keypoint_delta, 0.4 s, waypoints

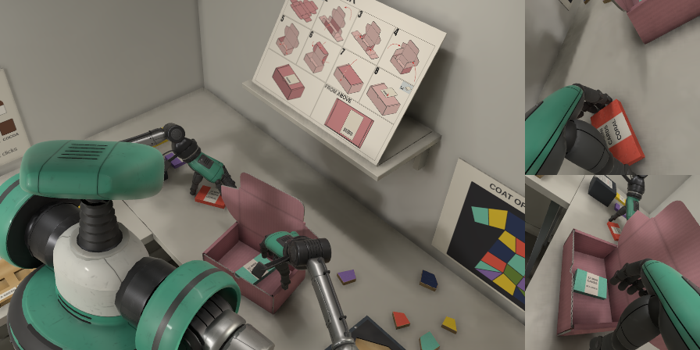R 35 1038 812, -2 100 9, -43 -9 90, 78, tips 15 0 124, 21 93 125, 4 93 125, -13 94 121, -27 92 108. L -142 1159 1165, 1 100 0, -94 1 34, 96, tips 15 11 123, 21 -106 124, 4 -106 125, -12 -107 122, -28 -101 104. Base. Camera 1972, 0 68 74, 100 0 0

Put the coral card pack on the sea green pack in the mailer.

R500500500502500496498500504t499500500i500499500m500501500r500500500l499503499 L501502500509498496486500504t500488501i500509501m500507500r500508500l500509504 B500500500
